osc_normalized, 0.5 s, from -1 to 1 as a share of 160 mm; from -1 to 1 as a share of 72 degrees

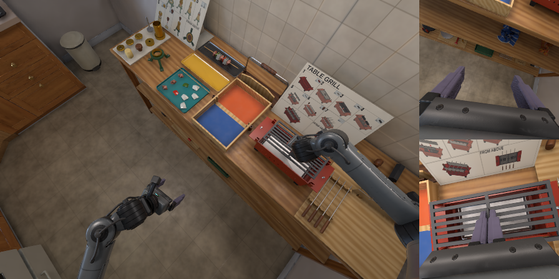R 464 -391 189, 36 -36 -86, -72 -70 -1, 6. L 295 149 181, 40 -37 -84, -61 -79 6, 94. Base. Head -2 69. Camera 216 -1 932, 36 -1 -93, -3 -100 0

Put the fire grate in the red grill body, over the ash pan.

[-0.003, -0.002, -0.364, 0.000, 0.000, 0.000, 1.00, 0.000, 0.000, 0.000, 0.000, 0.000, 0.000, -1.00, 0.000, 0.000, 0.000, 0.000, 0.000]
